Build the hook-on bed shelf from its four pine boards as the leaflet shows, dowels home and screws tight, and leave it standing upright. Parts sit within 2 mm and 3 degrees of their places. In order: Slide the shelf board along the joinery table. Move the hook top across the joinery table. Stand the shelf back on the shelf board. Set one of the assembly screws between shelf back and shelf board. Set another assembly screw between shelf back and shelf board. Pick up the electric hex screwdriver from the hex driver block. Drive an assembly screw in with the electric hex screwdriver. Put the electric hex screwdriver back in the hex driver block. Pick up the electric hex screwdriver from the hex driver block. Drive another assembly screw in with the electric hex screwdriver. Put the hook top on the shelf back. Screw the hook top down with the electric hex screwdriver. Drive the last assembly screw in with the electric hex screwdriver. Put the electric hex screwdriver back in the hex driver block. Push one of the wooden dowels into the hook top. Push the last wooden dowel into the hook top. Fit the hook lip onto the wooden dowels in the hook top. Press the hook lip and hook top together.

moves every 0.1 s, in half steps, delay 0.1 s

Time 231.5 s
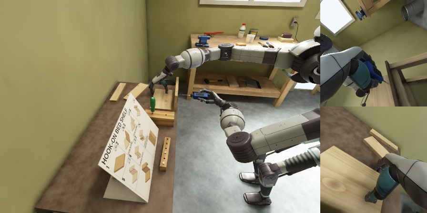C538 R500676515514599497402514513090t521502653i530613655m506613654e626607552 L579680506401499513487525404035t518472653i532417654m507415654e599657367

R498520502t500502500m500500501 L504494500
R498514502t500509501i500495500m500497500 L512486497
R496506502t501518501i500489501m500495500 L526470494e494490497
R496494502t501525500i500486500m500493499 L533452485500500496500e489484491
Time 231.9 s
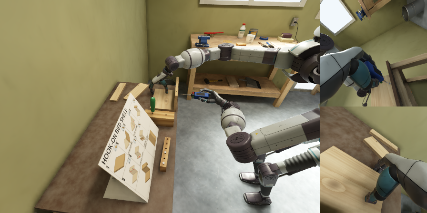C538 R500676515514599497402514513090t521501653i530611655m506612654e626607552 L581678505401499513487525404035t520472653i532417654m507416654e599657366

R492474503 L523432462499500486500e481472464
R490454503t500516499i500488500m500493500 L504422435496500474500e476458436
R492420501t499490500i500503500m500499501 L491414420495500470500e473442420
R498398498t499483500i500510500m500504501 L487414417497500468500e475434418
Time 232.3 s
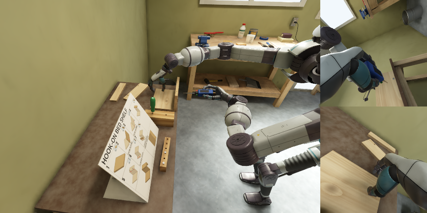C538 R498667515513599498402513513057t522524653i530598655m506603654e625603552 L585663493402515514490524403035t521472653i532417654m507416654e594648355

R500408500t499482500i500512499m500507500 L488432433498498472500t509453482e480444434
R500454500t500490500 L493464466
Ri500503500m500503500
hold
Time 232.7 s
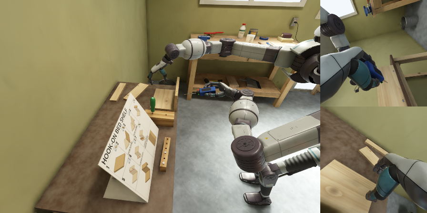C538 R498655515512599498402513513084t521506653i530610654m506610654e625598553 L583654484405527513494524403035t523472653i532416654m507417654e591641346

hold
hold
hold
R502494500 L500494496500500498500
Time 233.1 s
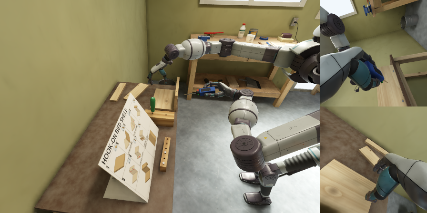C538 R498655515512599498402513513085t521505654i530610655m506611654e625598552 L583654485404527513494524403035t523472653i532416654m506417654e591641346

R502466500 L496472474499500490500
R500432496 L493446448498500482500e489450447
R494408478502504502500 L489428427498500476500e487426425
R484410459502508502500 L482426415498500472500e494418410
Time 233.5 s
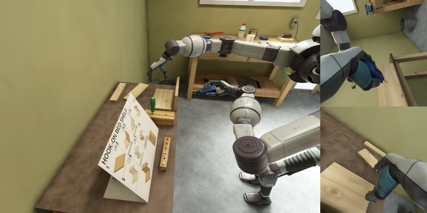C538 R497643514512599498402512514085t521505654i530610655m506611654e624592552 L582646476408538513496523403035t523472653i532416654m506417654e590632336

R470434434502512504500 L476438406497496470500e505424399
R456464416503516506500 L469452400500494472500e519430392
R449486404503518506500 L463466399502492478500e532440385
R449492402503518508500 L461474395502492480500
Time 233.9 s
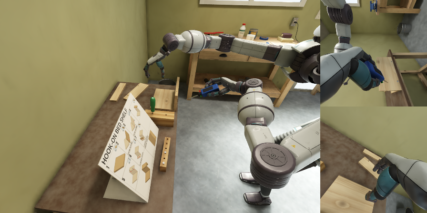C538 R489633498508600498403509524085t521505654i530610655m506611654e615587540 L576636455417554510504523403035t523472653i532416654m506417654e593617314

R451492400503518508500e446486416 L463478395502492480500
R453492402503518508500e446486410 L463476395502492482500
R456490410503518508500e456488414 L463476395502490482500
R461496425503514506500e463494421 L461480395502490482500
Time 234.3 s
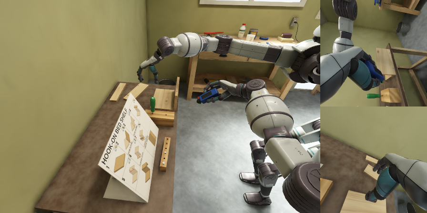C538 R480631480504600498407504536085t521505654i530610655m506611654e606585527 L570632435423564507511524404035t523472653i532416654m506417654e603610295

R471496448503510506500 L461478397502492482500
R485502469502506504500 L463480397502492482500
R495498486 L461476397500490482500
L461478399500490482500e575456437
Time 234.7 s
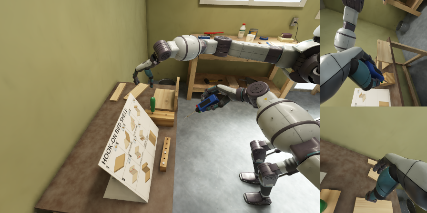C538 R474631470501600499409501542085t521505654i530610655m506611654e601584514 L562629413432573503521523405035t523472653i532416654m506417654e619600276

R500500502 L461478399502492482500
L461478395502492482500
L461478395502490482500
L461478395502490482500
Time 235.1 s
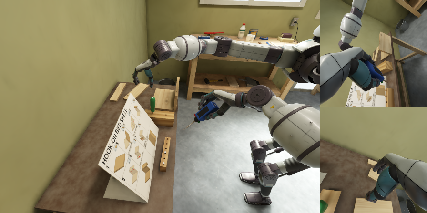C538 R474631470501600499409501542085t521505654i530610655m506611654e600584513 L554625391443582501529521407035t523472653i532416654m506417654e636593263

L461478397502492482500
L461480397502492482500
L461480397500490482500t506452481i497529489m500512495e538486481
L461480395500490482500e529486487
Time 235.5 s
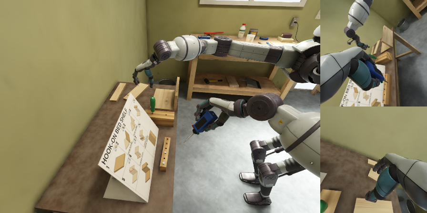C538 R474631470501600499409501542085t521505654i530610655m506611654e600584513 L547621369454589499538519409035t523472653i532416654m506417654e648590257

L461478395502490482500e523490490
L461482395502490482500
L463480397500492482500
L461480397500492482500
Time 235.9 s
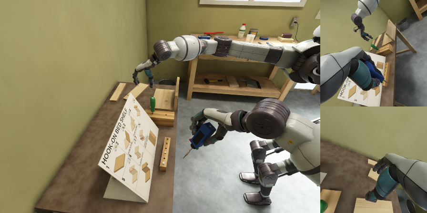C538 R474631469501600500409501542085t521505654i530610655m506611654e600584513 L538617344468595498546514412035t523472653i530416654m506417654e654588254

L461480397500490482500
R500500500 L461480395500490482500
L461480395500490482500t505453481e484490505
L461482395500490482500
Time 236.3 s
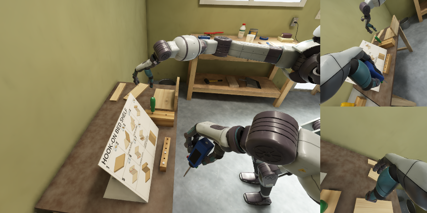C538 R474631469501600500409501542085t521505654i530610655m506611654e600584513 L531613321481598499553509416035t523472653i530416654m506417654e652587255

L461480397500492482500
L461482399500492482500
L464482409499492484500
L469486422499492486500
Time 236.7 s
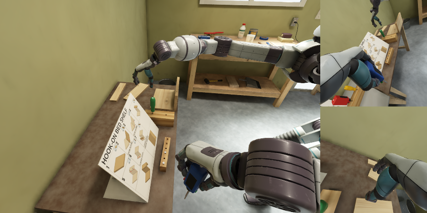C538 R474631469501600500409501542085t521505654i530610655m506611654e600584513 L523610300494600500558504419035t522471653i530416654m506417654e644586258

L477490446499494490500e471488515
L487492465497496494500
L495494486
hold
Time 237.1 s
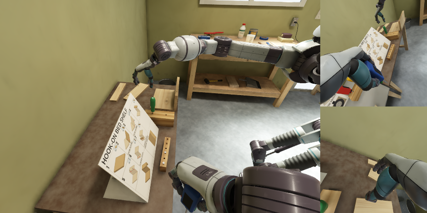C538 R474631469501600500409501542085t521505654i530610655m506611654e600584513 L520608291499600500561501421035t522471653i530416654m506416654e640584261

hold
L500498500
hold
hold
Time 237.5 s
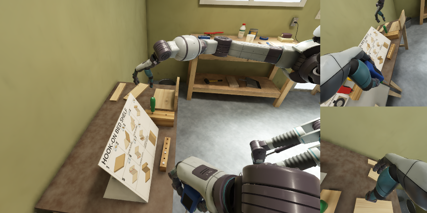C538 R474631469501600500409501542085t521505654i530610655m506611654e600584513 L520608291499600499561500421035t522471653i530416654m506416654e640584261

L500496500t505454482
L502494500
hold
hold
L500498500
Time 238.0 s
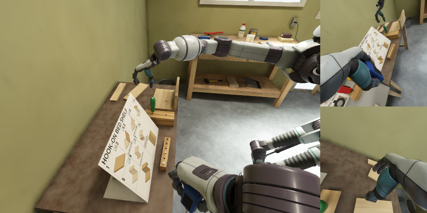C538 R474631469501600500409501542085t521505654i530610655m506611654e600584513 L520608291499600499561500421035t522471653i530416654m506416654e640584261

hold
B501499500
B502495500
B504490500
B506485500
B508481500
